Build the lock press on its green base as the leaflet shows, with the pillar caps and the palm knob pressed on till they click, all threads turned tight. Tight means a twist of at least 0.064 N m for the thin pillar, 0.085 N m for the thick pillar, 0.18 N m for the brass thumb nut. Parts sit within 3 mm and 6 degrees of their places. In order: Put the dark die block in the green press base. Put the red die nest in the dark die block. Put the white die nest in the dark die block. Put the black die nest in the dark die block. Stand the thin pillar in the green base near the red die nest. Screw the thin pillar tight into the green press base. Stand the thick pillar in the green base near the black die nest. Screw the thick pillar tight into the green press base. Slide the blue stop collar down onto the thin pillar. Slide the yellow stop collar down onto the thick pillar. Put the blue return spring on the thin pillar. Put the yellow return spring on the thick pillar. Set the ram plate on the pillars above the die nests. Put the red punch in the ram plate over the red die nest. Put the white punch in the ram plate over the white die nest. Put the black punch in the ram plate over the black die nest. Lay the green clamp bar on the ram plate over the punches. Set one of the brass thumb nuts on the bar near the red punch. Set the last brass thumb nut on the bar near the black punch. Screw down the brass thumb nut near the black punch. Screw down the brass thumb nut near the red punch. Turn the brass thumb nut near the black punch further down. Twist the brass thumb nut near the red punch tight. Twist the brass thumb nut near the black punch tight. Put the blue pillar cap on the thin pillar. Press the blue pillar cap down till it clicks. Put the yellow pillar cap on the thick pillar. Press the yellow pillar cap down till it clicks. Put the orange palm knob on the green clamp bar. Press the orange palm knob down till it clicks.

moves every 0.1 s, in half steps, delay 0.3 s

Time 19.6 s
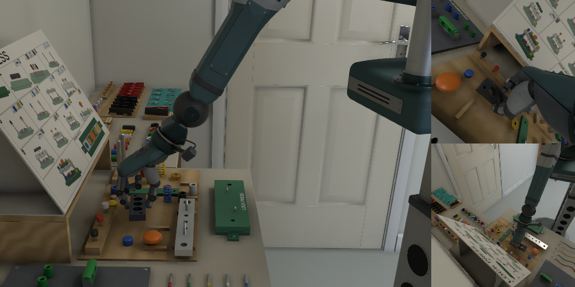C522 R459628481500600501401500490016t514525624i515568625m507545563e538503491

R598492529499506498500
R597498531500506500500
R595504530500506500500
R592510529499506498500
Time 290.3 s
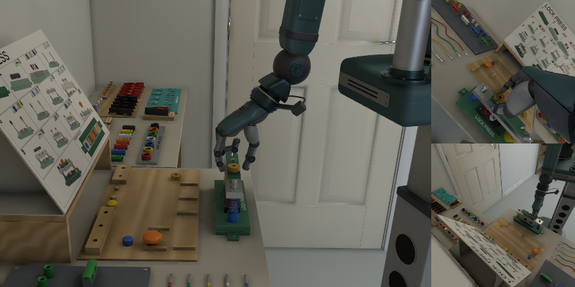C522 R509608485500600500402500483020t515522624i515572626m507543569e556469497

R490474514500504500500m500500501
R475468534500510500500m500500501
R457474562500516500500
R443484579500520500500
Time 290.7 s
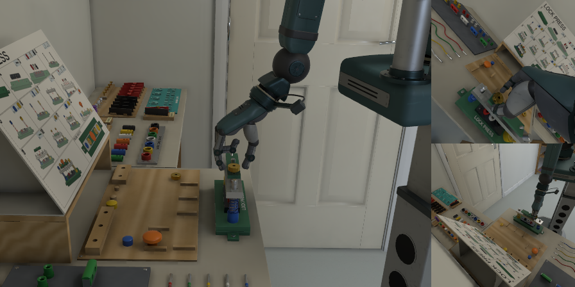C522 R508606485500600500401500484021t515522624i515572626m506543573e557469497

R439492586500520500500
R441498589500520500500
R441500589500520500500
R441508589500518500500
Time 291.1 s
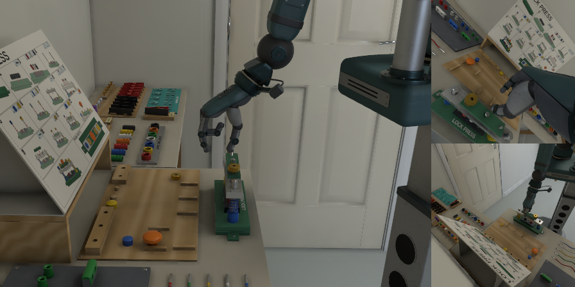C522 R499602498500600500400500496020t515522624i515572626m506543574e558466504

R441520587502516501500
R445538580501514502500
R452556571499512502500
R462574558500510500500
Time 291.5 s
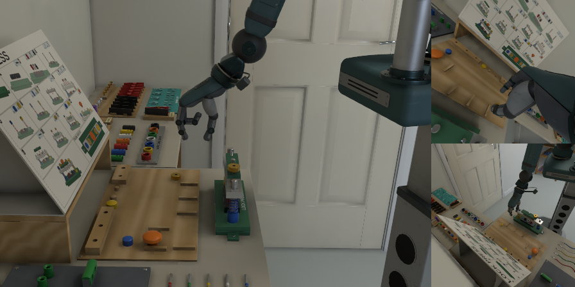C522 R486603516501600500400501509020t515522624i515572626m506543574e555470512

R472588544500508500500
R484588527
R494576515501502502500
R498550506
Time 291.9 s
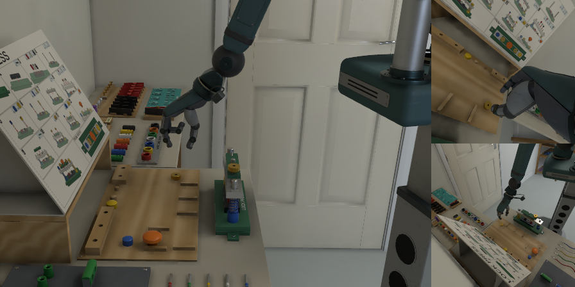C522 R476616529501600500402501518020t515522624i515572626m506543574e546482520

R502522501
hold
hold
R500500500
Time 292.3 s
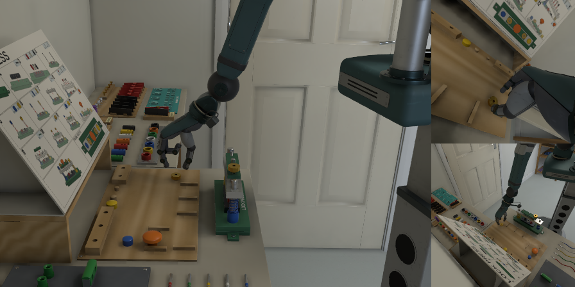C522 R474629532500600500402500519020t515522624i515572626m506543574e540496523

hold
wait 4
R502512501
R502526501
R499532502
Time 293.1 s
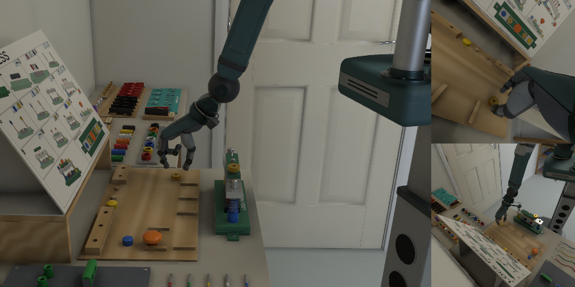C522 R475629532500600500402500519020t515522624i515572626m506543574e539497523

R499528502
R500516500
hold
hold
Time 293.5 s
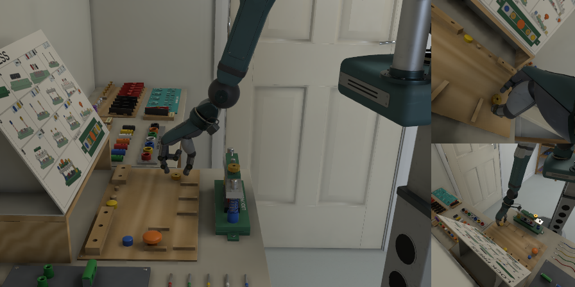C522 R475634532500600500402500519020t515522624i515572626m506543574e538500523

hold
Rt500504501i500494500
hold
Rt500504500i500494500
Rt500506500i500494500
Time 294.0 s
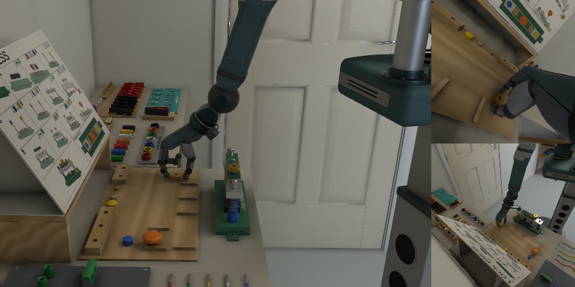C522 R475636532500600500402500519020t515522624i515572626m506543574e537502523

Rt500506500i500494500
Rt500502500i500498500
Rt500505498i501494498
R502502501t500510497i501489496m500500497
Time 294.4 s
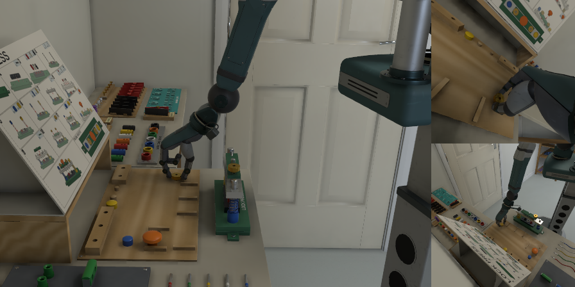C522 R475636532500600500402500519012t516527625i515565626m506543574e537502523

Rt501514496i502485495
Ri502487496m500500497
R500486500t501514496i502487496m500500497
R500464500m500500497
R503436497m500500497
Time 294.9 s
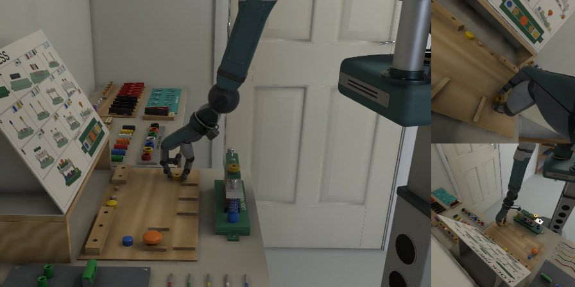C522 R475636532500600500402500519011t515528624i515563625m506543572e537502523

R508414494
R516404488500498500500m500500497
R526404483
R539412474500496500500
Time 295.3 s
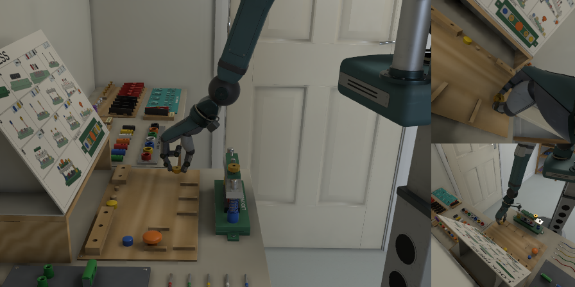C522 R475629532500600500402500519010t515528624i515563625m506544568e540496523

R552426463500494500500m500500497
R566448453501492498500
R577474445501490498500
R580492442501490498500m500501499
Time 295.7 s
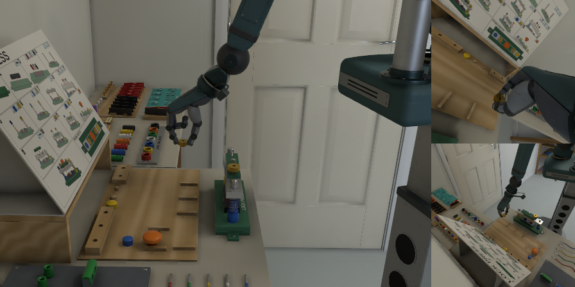C522 R480609528499600500402499518010t515528624i515563625m506544566e549478520

R580500442498490499500
R572506448498490499500
R559512457501490498500
R538510470
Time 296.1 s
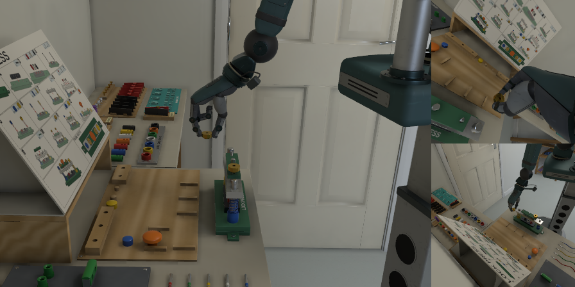C522 R496602518500600501401500511010t515528624i515563625m506544563e557468514

R517506484
R504502495500500500500
hold
hold
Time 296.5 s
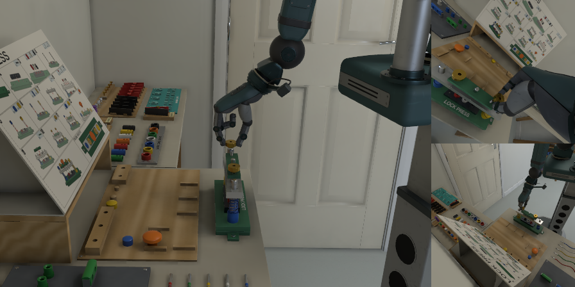C522 R508604509500600500400500505011t515528624i515563625m506545563e559466510

hold
R500498500500500500500
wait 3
R500508500
R498516501
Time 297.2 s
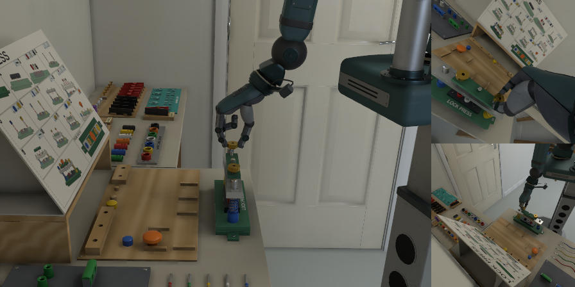C522 R508604509500600500400500504011t515528624i515563625m506545563e559466510

R498518501
R498514499
R500508500
hold
hold
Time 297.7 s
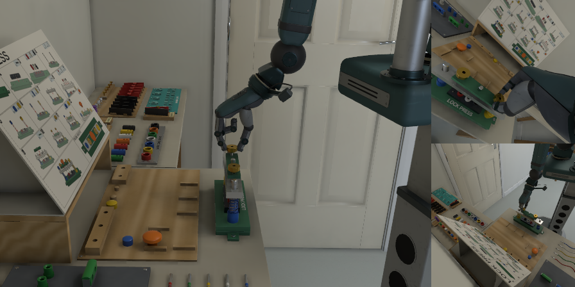C522 R508607509500600500400500504011t515528624i515563625m506545563e556468510

Rt501510497i502490497
Rt500503499i500497499
Rt500499500i500501500
Rt500497500i500503500
Rt500495500i500505500
Rt500495500i500507500m500499505
Rt500498500i500505500m500500506
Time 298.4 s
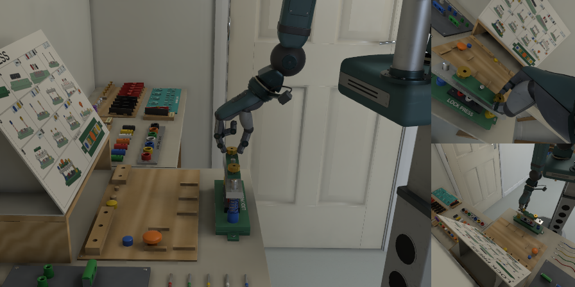C522 R508608509500600500400500504012t516527624i515564625m506545563e556469510

Ri500502500m500500507
Rm500500506
Rm500499505
R502498501
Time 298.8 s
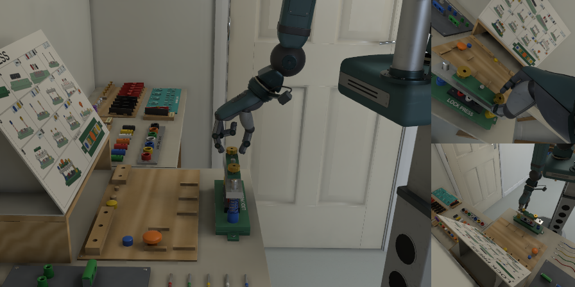C522 R508608509500600500400500504020t515522624i515570625m506544567e556469510

R502486501m500500502
R500472500
R500464500
R500466500
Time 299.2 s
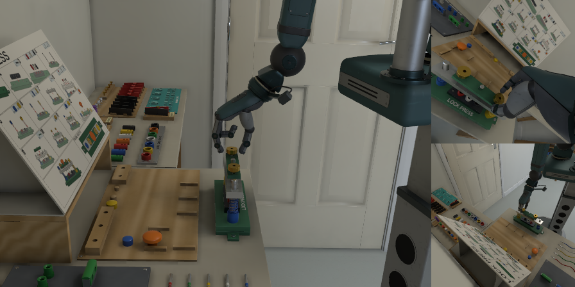C522 R508608509500600500400500504019t515523624i515571625m506543573e556469510

R500480500
hold
hold
hold
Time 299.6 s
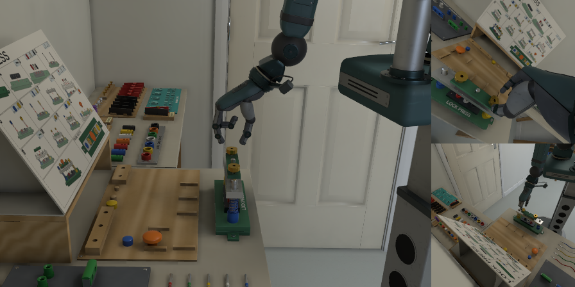C522 R508601509500600500400500504019t515523624i515571625m506543574e561464510

Rt500497501i500505501m500500505
Rt499486502i502515502m499502520
Rt500474501i505526501m498523542
Rt500470498i507528498m498552545
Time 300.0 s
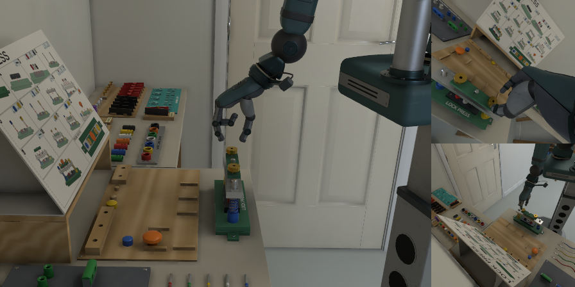C522 R508600509500600500400500504020t515523624i515571625m506543574e562463510

Rt500478497i506520497m501558530
Rt500488497i504510497m502539509
Rm502520500
hold
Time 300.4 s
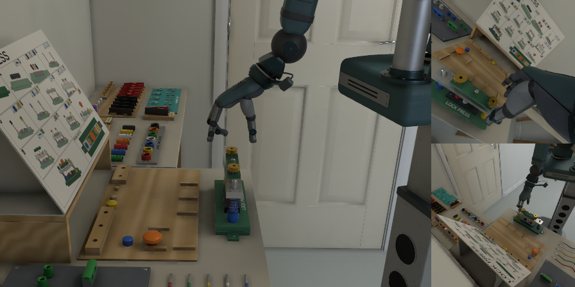C522 R508600509500600500400500504077t515495625i521599626m504575622e562463510

hold
R504494507517478492500
R506492516534452485500
R506488523548428479500
